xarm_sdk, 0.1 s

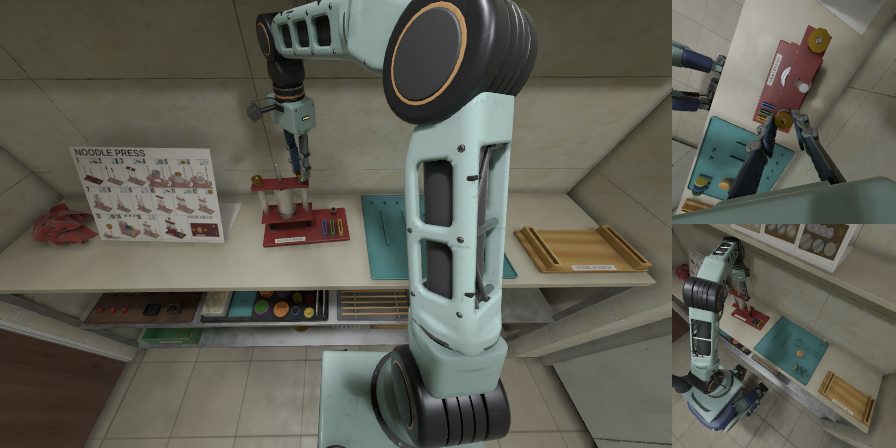R 510 243 252, 0 -1 -100, 71 70 0, 28. Base. Camera -2 136 616, 65 1 -76, 2 -100 0
arm.set_servo_cartesian([510.4, 242.6, 252.0, -179.9, 0.3, 134.7])
arm.set_gripper_position(175)
base.move(0.0, 0.0, 0.0)

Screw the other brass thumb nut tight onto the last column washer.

arm.set_servo_cartesian([510.4, 242.6, 247.6, -179.9, 0.3, 134.7])
arm.set_gripper_position(139)
base.move(-0.1, -0.1, 0.0)
